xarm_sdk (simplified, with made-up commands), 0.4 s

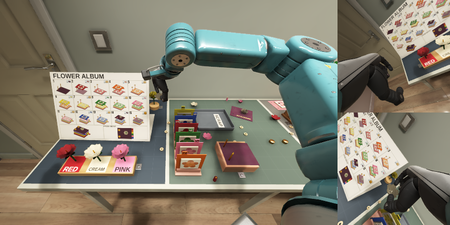R 559 -197 206, 4 -1 -100, 100 -7 4, 19, tips 17 22 107, 17 68 107, 6 44 68. L 506 321 202, 0 0 -100, -97 23 0, 38, tips 15 -11 114, 15 -83 115, 6 -43 74. Base. Head -28 40. Camera 192 -40 459, 68 -36 -64, -47 -88 0
right.set_servo_cartesian([558.6, -196.9, 205.9, 177.8, 0.2, 85.9])
right.set_gripper_position(166)
right.move_thumb(16.6, 22.1, 106.6)
right.move_index(17.3, 67.9, 107.3)
right.move_middle(6.1, 43.7, 68.4)
left.set_servo_cartesian([505.7, 320.8, 202.1, -180.0, 0.0, -103.1])
left.set_gripper_position(335)
left.move_thumb(15.0, -10.5, 113.9)
left.move_index(14.9, -83.2, 115.2)
left.move_middle(6.1, -43.5, 74.1)
base.move(0.0, 0.0, 0.0)
head.move(-28.0, 40.0)

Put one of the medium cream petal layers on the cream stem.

right.set_servo_cartesian([517.1, -123.3, 197.3, 177.4, 0.1, 96.8])
right.set_gripper_position(141)
right.move_thumb(16.6, 24.1, 105.6)
right.move_index(17.7, 66.5, 106.7)
right.move_middle(6.1, 43.7, 68.8)
left.set_servo_cartesian([505.8, 320.4, 202.3, -180.0, 0.0, -103.1])
left.set_gripper_position(333)
left.move_thumb(14.9, -10.5, 113.9)
left.move_index(14.6, -83.2, 115.6)
left.move_middle(6.1, -43.5, 73.4)
base.move(0.0, -0.2, 0.0)
